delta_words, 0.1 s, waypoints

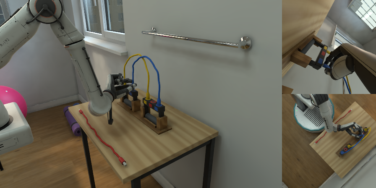R -68 396 1067, 80 0 60, -60 -8 80, 7, tips 19 51 176, 35 81 178, 7 79 178, -15 61 79, -31 60 72. Base. Camera 550, -2 39 92, 100 4 0

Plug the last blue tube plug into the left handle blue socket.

R down 13 near 2 tipaway 0 close 7t507540482i495480492m500481490r500500500l501499500 B500500500
